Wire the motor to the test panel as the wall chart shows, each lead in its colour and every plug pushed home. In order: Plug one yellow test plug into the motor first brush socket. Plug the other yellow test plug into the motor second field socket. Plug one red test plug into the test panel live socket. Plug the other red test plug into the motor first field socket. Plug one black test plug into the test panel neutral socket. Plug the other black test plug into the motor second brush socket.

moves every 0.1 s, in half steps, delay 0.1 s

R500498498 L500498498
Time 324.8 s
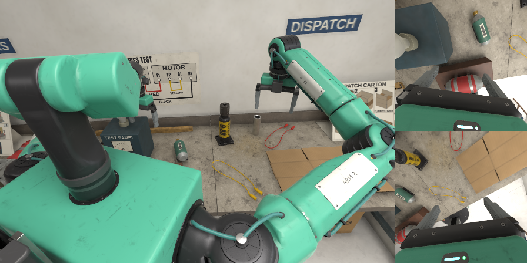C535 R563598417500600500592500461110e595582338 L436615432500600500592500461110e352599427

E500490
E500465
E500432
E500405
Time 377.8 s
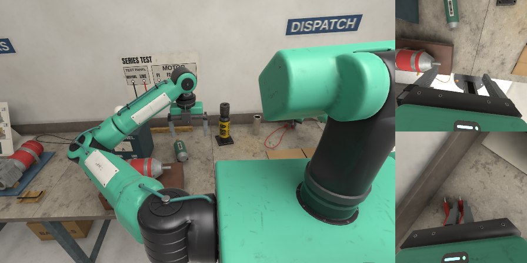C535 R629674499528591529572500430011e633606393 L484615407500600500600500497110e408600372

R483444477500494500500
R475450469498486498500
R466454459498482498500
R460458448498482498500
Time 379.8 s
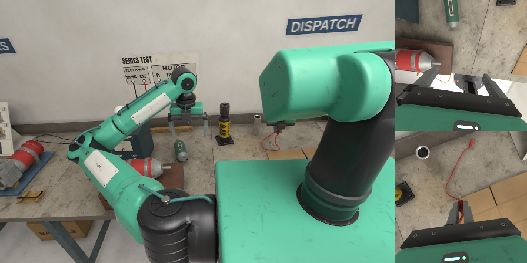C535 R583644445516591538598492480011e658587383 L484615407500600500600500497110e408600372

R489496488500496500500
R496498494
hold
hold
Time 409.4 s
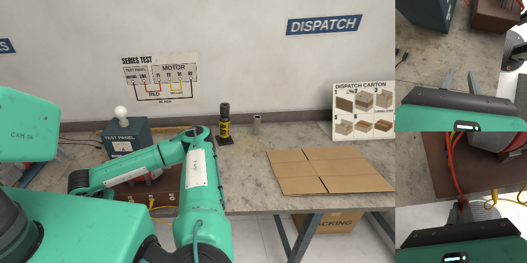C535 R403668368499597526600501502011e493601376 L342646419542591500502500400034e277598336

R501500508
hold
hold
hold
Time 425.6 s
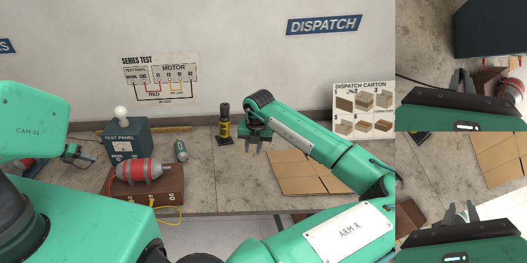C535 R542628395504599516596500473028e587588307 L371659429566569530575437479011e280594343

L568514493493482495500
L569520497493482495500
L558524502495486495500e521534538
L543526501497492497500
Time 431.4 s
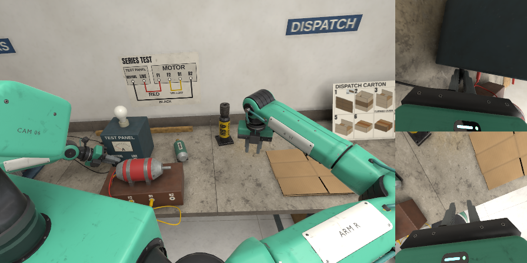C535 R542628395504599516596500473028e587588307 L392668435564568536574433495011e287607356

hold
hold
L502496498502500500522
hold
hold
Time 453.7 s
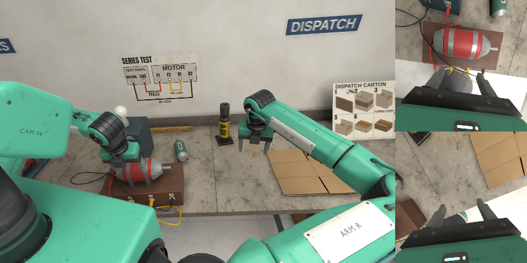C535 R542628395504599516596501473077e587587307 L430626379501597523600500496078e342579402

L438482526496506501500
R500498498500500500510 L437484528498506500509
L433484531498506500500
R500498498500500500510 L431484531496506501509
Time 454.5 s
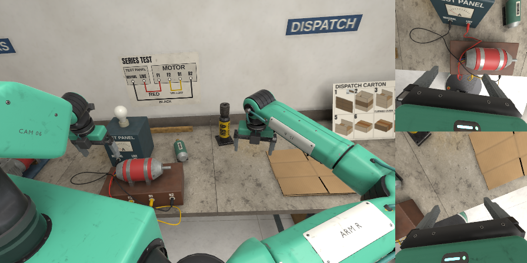C535 R542628395504599516596500473110e587587307 L401619392503598518599499487110e306583381

L419490534496506501500
L417492534496506501500
L423496531
L431498530498504502500
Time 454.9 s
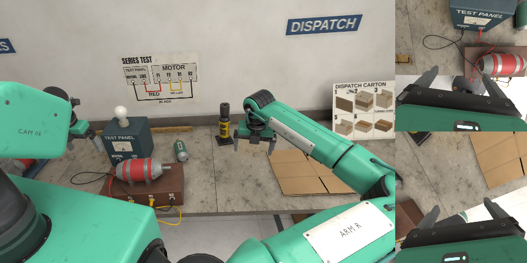C535 R542628395504599516596500473110e587587307 L383617400503599515598500483110e293586367

L450498523
L465498516500502500500
L481498508500502500500
hold
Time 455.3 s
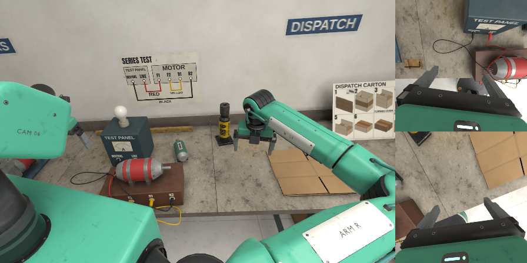C535 R542628395504599516596500473110e587587307 L373618404503599514598500480110e289588361

hold
hold
hold
hold
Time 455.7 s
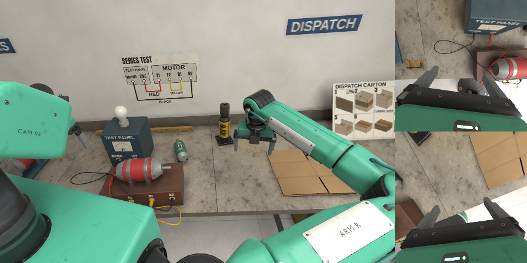C535 R542628395504599516596500473110e587587307 L373617404503599514598500480110e289588361

hold
hold
L503498497
hold
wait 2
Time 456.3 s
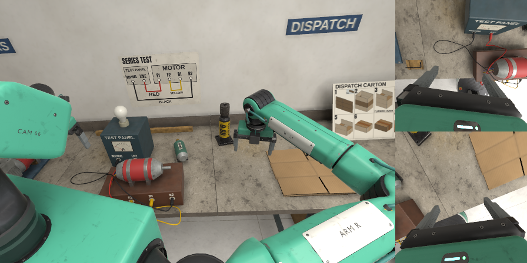C535 R542628395504599516596500473110e587587307 L373617404503599514598500480110e289588362

hold
hold
hold
hold
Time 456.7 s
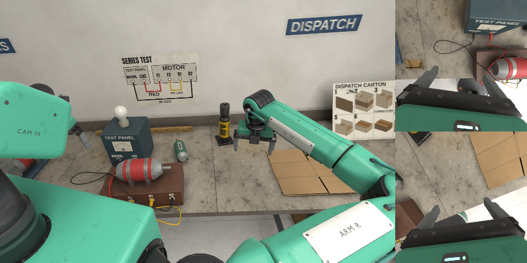C535 R542628395504599516596500473110e587587307 L373617404503599514598500480110e289588362

hold
hold
hold
hold
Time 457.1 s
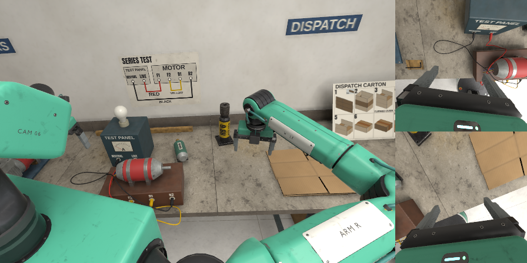C535 R542628395504599516596500473110e587587307 L373617404503599514598500480110e289588362

done
